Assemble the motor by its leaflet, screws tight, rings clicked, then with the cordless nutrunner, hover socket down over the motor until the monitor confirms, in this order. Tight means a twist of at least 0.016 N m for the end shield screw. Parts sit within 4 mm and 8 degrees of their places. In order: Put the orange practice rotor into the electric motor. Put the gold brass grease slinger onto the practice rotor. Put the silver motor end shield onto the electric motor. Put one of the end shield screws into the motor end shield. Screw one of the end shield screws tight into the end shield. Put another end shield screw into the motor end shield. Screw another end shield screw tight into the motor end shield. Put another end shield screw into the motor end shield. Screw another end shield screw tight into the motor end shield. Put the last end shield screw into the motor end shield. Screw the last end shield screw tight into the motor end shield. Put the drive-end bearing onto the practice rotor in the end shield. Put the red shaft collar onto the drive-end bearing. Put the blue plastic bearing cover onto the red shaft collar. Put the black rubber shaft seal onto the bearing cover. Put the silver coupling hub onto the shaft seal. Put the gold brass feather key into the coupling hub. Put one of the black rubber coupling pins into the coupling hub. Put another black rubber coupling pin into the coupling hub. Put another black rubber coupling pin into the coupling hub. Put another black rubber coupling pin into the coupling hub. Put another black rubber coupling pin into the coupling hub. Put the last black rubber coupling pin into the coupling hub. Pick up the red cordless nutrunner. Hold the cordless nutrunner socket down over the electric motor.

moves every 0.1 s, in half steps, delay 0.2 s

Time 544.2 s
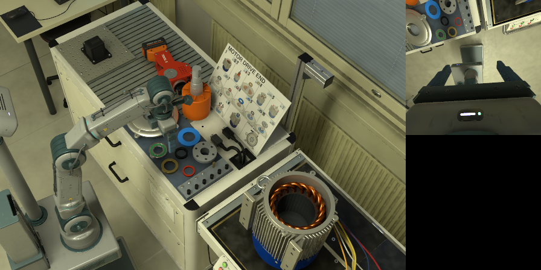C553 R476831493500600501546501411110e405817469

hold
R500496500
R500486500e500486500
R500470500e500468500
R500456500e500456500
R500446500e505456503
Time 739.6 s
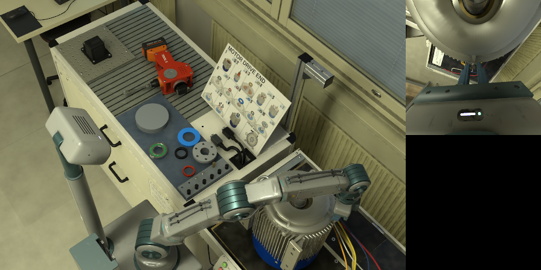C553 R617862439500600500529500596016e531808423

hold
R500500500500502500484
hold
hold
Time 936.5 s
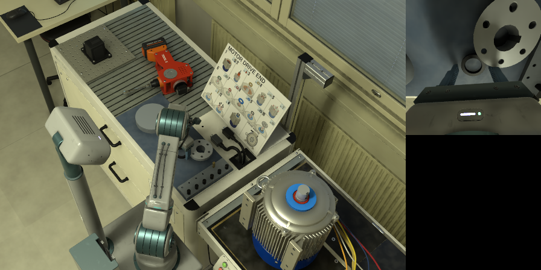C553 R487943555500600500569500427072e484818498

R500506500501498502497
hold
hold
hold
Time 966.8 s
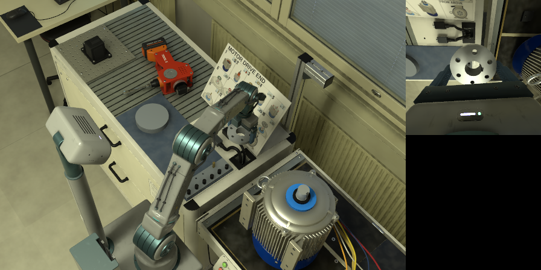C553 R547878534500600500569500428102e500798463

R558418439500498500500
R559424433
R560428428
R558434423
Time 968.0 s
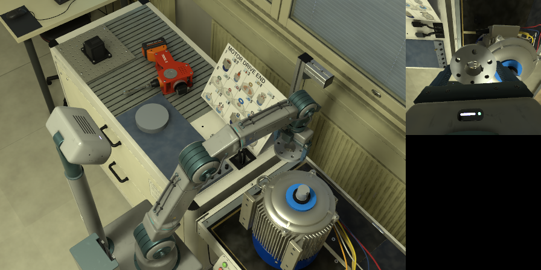C553 R581839486500600500571500429102e505794445

R523486393
R516492411
R510494435
R505496464
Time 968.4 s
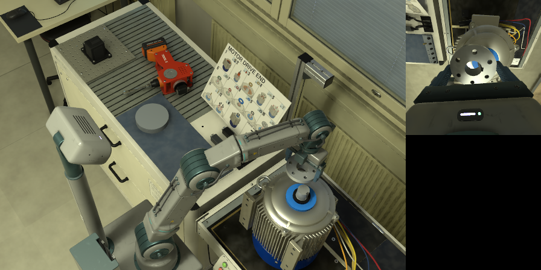C553 R588835464500600501571501430102e506793438

R503496479
R501498489
hold
R499498498
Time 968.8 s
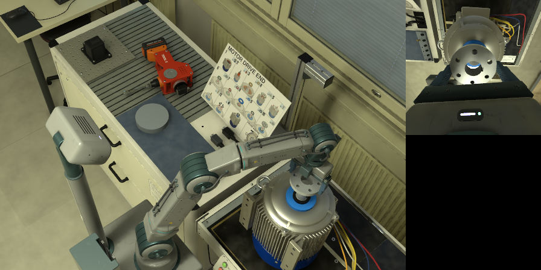C553 R589834454500600501571500430102e505793436

hold
hold
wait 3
R500508500
R500518500
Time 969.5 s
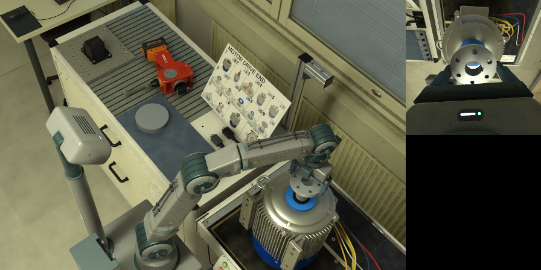C553 R589834453500600501571500430102e505793435

R499524502500498500500
R498526501
R498530501
R500534500
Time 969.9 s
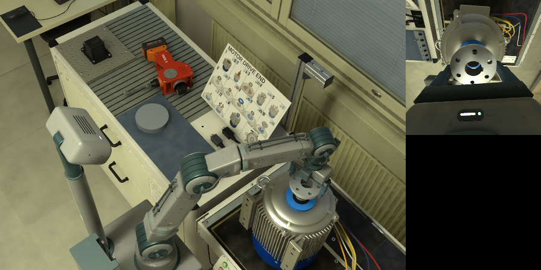C553 R589838454500600501572500431102e505792435

R500536500
R500536500
R499524498
R499512498
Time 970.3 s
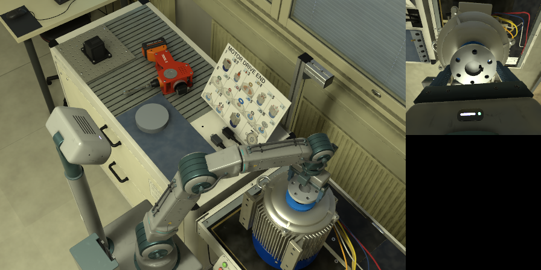C553 R589846454500600501572500431102e504792435

hold
R500500500
hold
hold
R500502500498500501510
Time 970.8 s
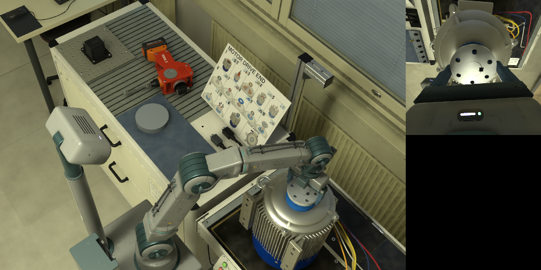C553 R589849454500600501572501431102e504792435

hold
hold
hold
R500490500
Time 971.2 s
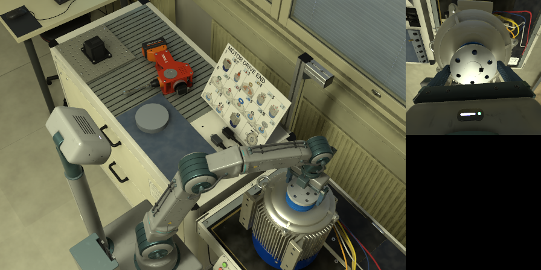C553 R589849454500600500572500431110e504792435

R500474500
R501456504
R501444512
R503446534500500500495
R508460568500502500500
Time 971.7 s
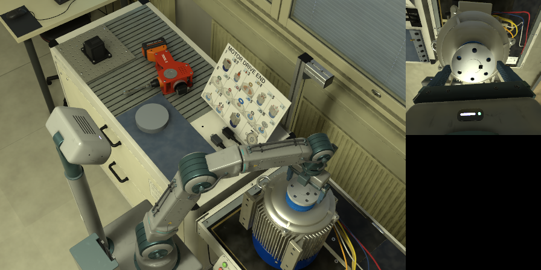C553 R589844454500600500572500431110e504792435

R509476597500502500494
R507492612500502500500
R499506616500502500493
R491516616502504499500
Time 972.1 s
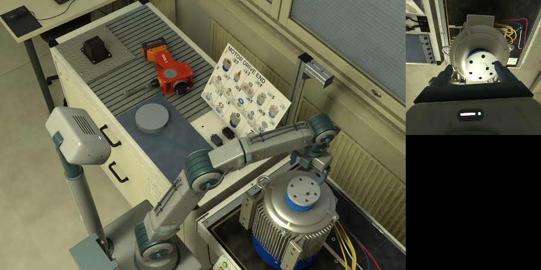C553 R591835466500600500571500430100e509795440

R485524616502504499493
R476532612
R465540604500502500493
R457548596500502500500
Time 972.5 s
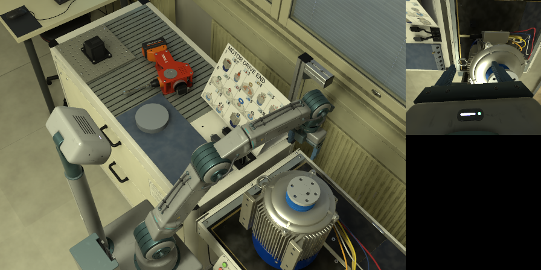C553 R589838490500600500570500428086e514800450

R449556588500504500492
R443562581
R436568573502504499492
R433574561
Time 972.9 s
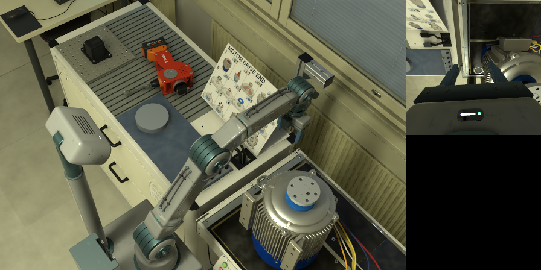C553 R581848511500600500568500427071e512801458

R432580549502502499493
R433586543500502500500
R435590536500504500493
R437594529e489500507
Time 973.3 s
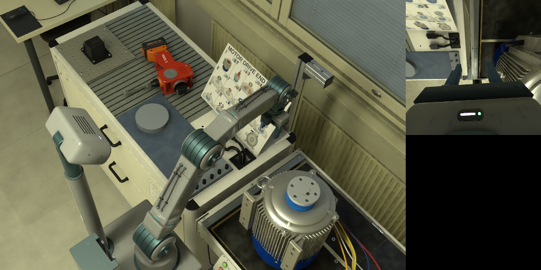C553 R567863524500600500567500425056e506800461

R438596525500504500493
R437596521
R435596519502502499493
R434596515502502499500
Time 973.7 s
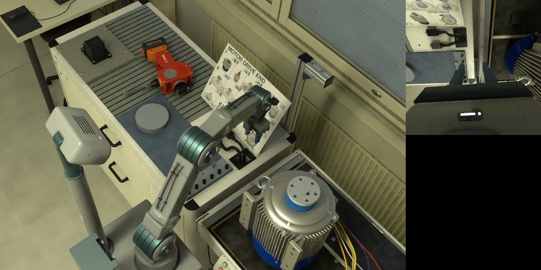C553 R554883530500600500565500424042e503800464

R433594513500504500493
R431592512
R428592511501502502493
R425592507502502501500
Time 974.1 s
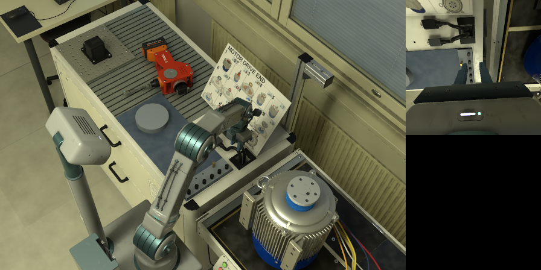C553 R541903534500600500563500422028e501801469

R435578505502504499500
R452556504
R471534501
R485518500
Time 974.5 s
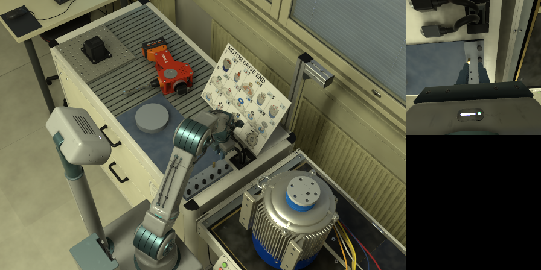C553 R526921536500600500561500421021e499805476

R494506500500500500497
hold
R500500500
hold
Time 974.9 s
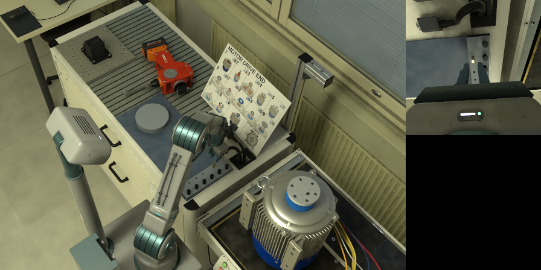C553 R522926536500600500561500421018e498806478

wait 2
R500514500
R500528500
R500536500
R500536500
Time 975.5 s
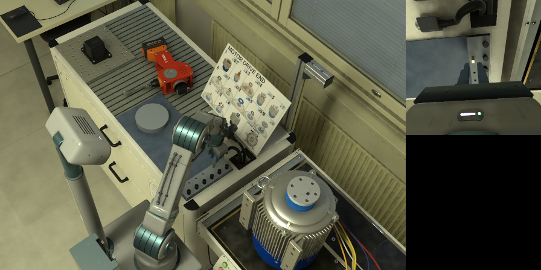C553 R522928536501600500561500421018e499806479

R500528500501500502500
R499520498
R500508500500500500500
hold
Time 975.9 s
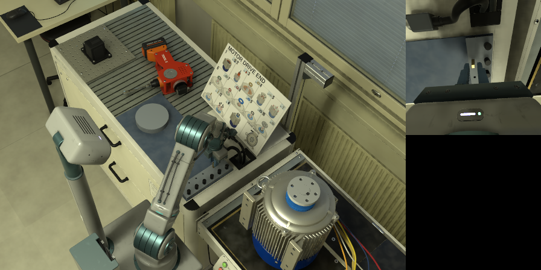C553 R522935536500600500561500421018e501810482

hold
hold
R502500499500500500482
R500500500
hold
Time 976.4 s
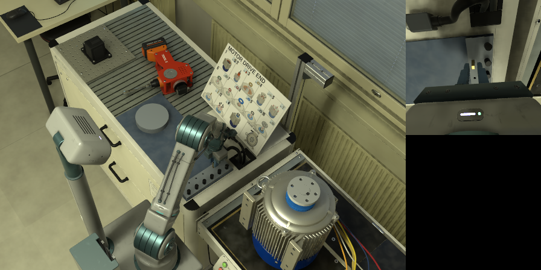C553 R522935536500600500561500421018e501810483

hold
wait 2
R500484500
R502468499
R506450498
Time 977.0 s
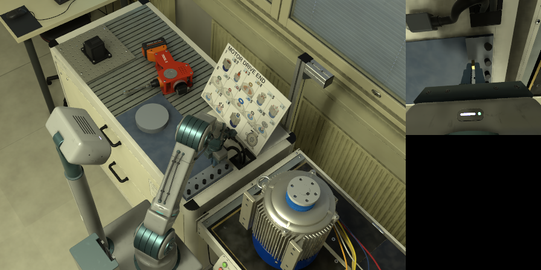C553 R522935536500600500561500421007e501810483

R513438495
R532428489
R552420484
R565416479
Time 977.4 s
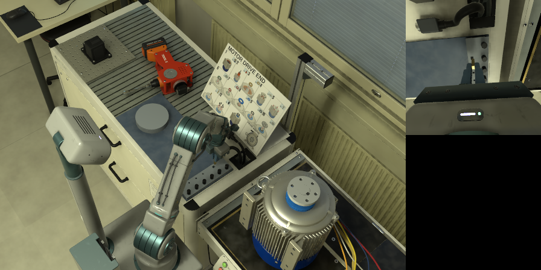C553 R524924535500600500561500421007e499806478

R570414475
R571414471
R570414469
R570412467
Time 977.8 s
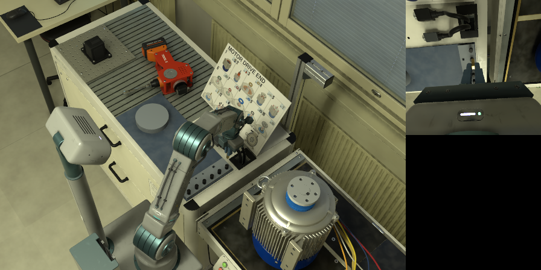C553 R537907531500600500561500421007e500801469

R568412466
R565412462
R562412461
R559410458
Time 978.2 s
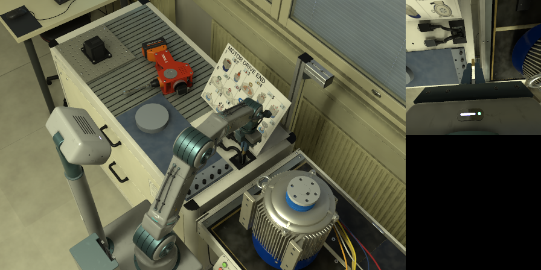C553 R551888524500600500561500421007e501797461

R557410456500502500500
R556410452
R555412450
R552414445
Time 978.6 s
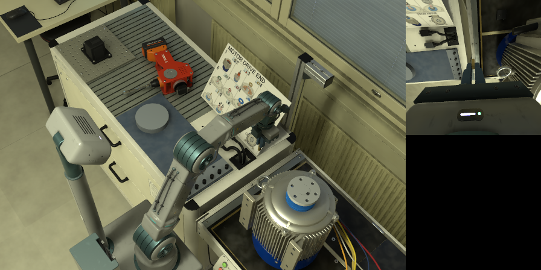C553 R563870515500600501560501420007e501796455

R551416441498500501500
R551420435
R552426429
R548430421
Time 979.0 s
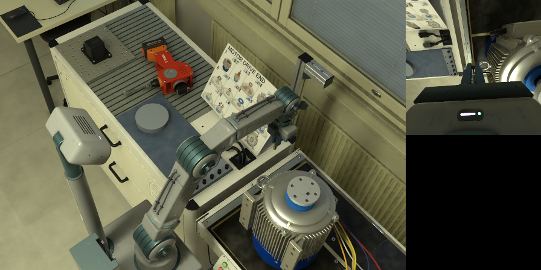C553 R574851503500600500561500420007e503795451

R544434416
R541440411
R537446405
R531454399
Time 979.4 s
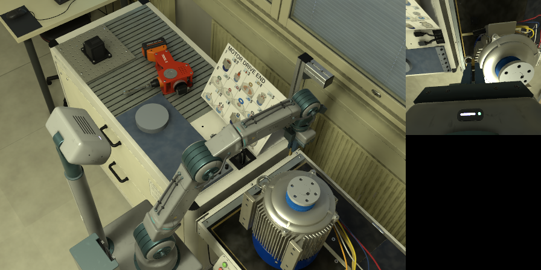C553 R583837487500600500561500420007e507796448

R526464394
R521476391
R517488392
R511502414
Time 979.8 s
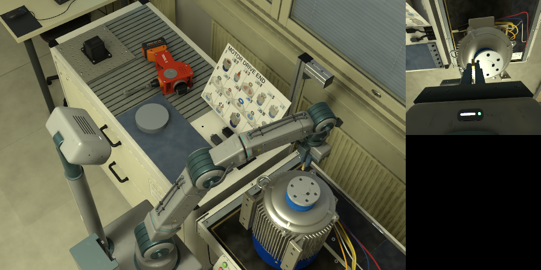C553 R590828466500600500561501421007e510796442

R506510445
R502512477
R500512494
hold
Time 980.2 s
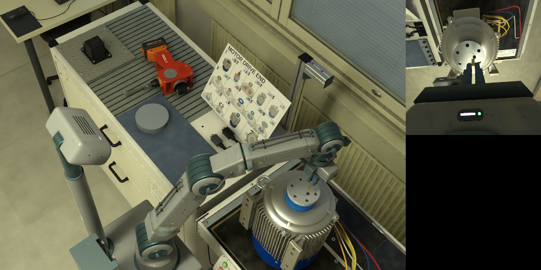C553 R592829450500600500561500420007e510795436

R500504500
hold
hold
hold
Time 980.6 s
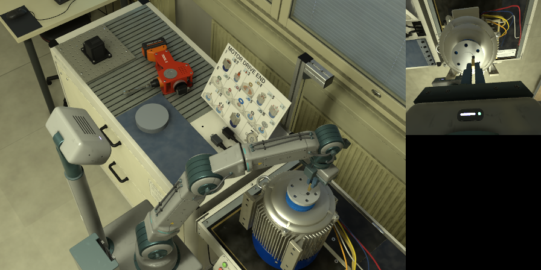C553 R592830450500600500561500420007e509794435

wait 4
R500510500
R500522500
R500526500
R500524500
R500520500
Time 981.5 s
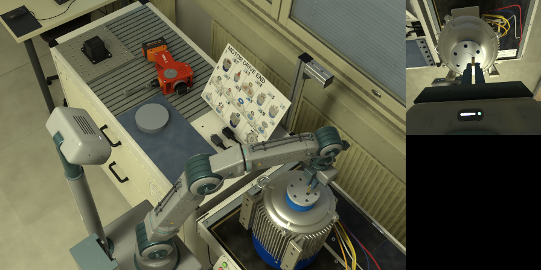C553 R592833450500600500561500420007e508794435

R500514500
R500508500
hold
hold
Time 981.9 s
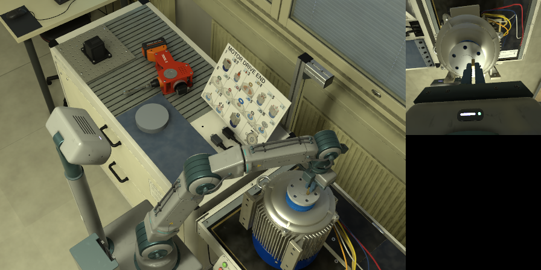C553 R592837450500600500561500420007e507794435

hold
R500508500
R500516500
R500524500
R500526500
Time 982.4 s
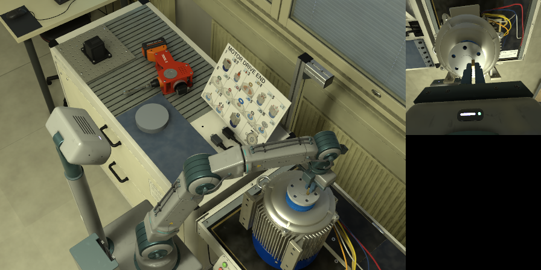C553 R592838450500600500561500420007e507794435

R500524500
R500520500
R500514500
R500508500
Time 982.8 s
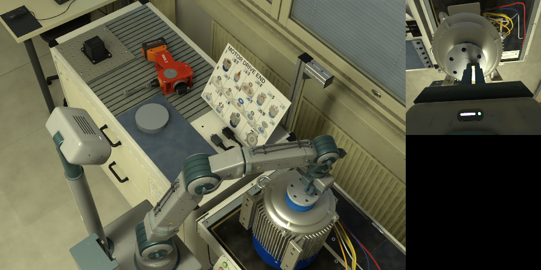C553 R592843450500600500561500420007e507793435

hold
hold
hold
R500500500500500500510
R500500500500500500509
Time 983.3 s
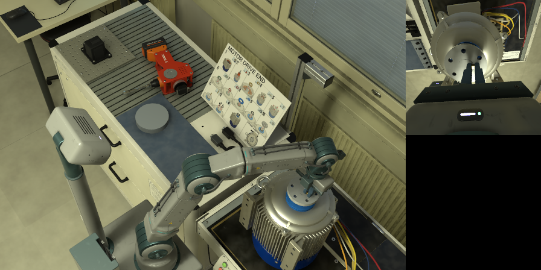C553 R592845450500600500561500420007e506793435

hold
hold
R500490500
R500474500
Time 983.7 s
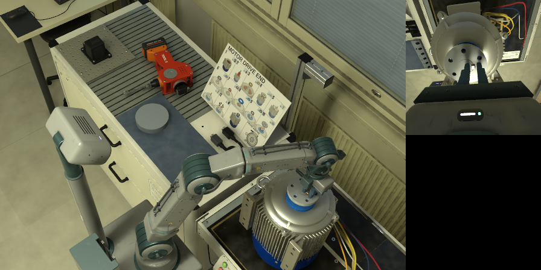C553 R592845450500600500561500420016e506793435

R497460511
R492454531
R484462558
R475478585
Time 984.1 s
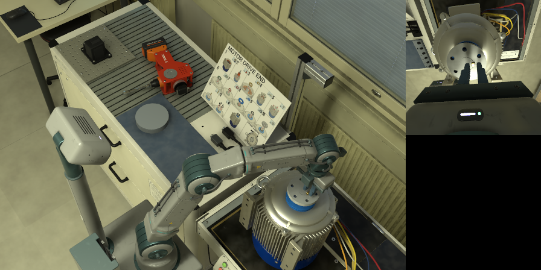C553 R592840451500600500560500420016e507793435

R465494602
R458506608500498500500
R451516606500498500503
R446526601
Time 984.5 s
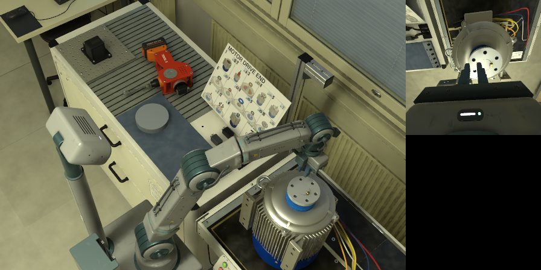C553 R587835467500600500561500420016e506794440

R440536592
R436544585502498499500
R431552576
R427558567
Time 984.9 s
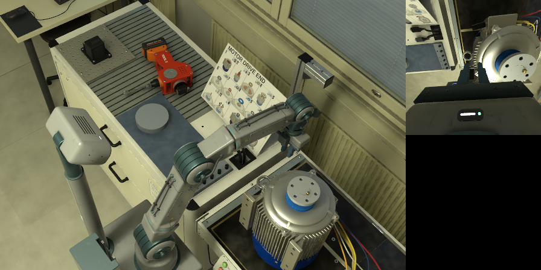C553 R576840487500600499561500421019e501792444

R422564558500498500500
R420568548500498500503
R421574539
R425582530
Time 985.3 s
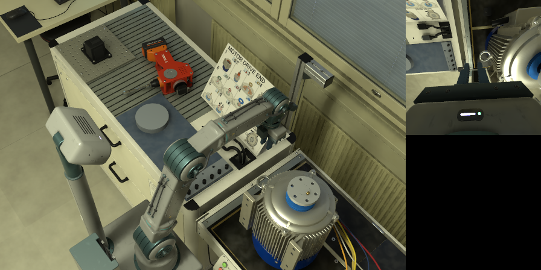C553 R561852502500600500562500422019e494791446

R429588523501498502500
R430592516
R431592512
R429592506502498499500
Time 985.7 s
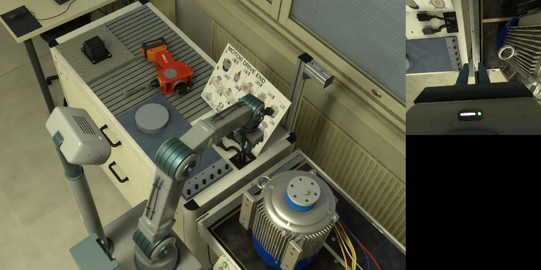C553 R545869508500600500563500422022e489789445

R430592502502498499503
R430590500
R427590498
R426588495500498500500
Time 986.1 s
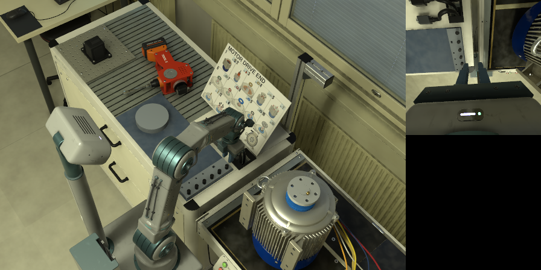C553 R531889510500600500564500423022e487789447

R425588489
R424588487
R424586485
R423584481501498502500
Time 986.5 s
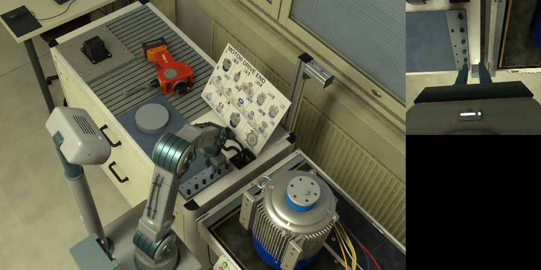C553 R516908509500600500564500423025e487790451

R431572481
R450554484
R469532492
R484516496
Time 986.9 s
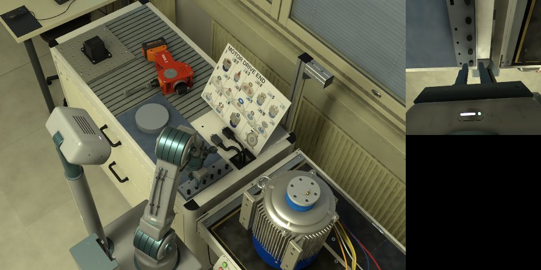C553 R500925505500600500565500424025e487793459

hold
R499502498
hold
hold
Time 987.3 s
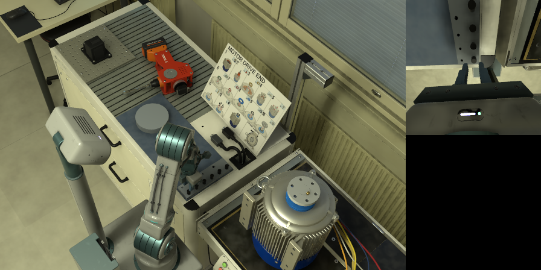C553 R496930504500600500565500424025e487794463

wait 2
R500514500
R501530498
R501540498
R499540498
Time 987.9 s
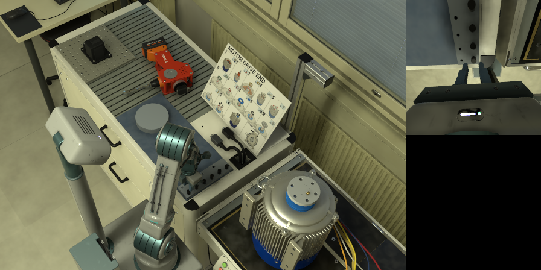C553 R496930504500600500565500424025e487795464

R499530498
R499520498
R500510500
hold
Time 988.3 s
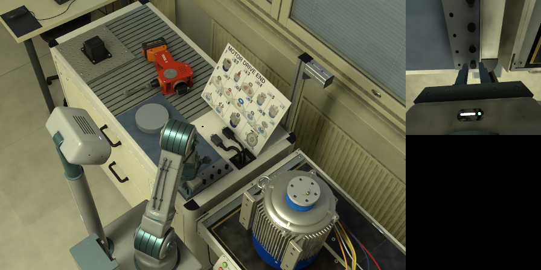C553 R496938504500600500565500424025e490799471

hold
R500500500500500500475
hold
hold
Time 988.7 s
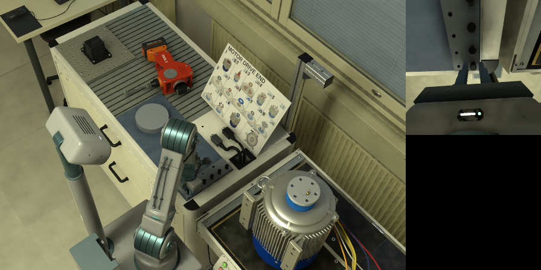C553 R496940504500600500565500424025e490799472

hold
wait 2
R500484500
R502466499
R509448502
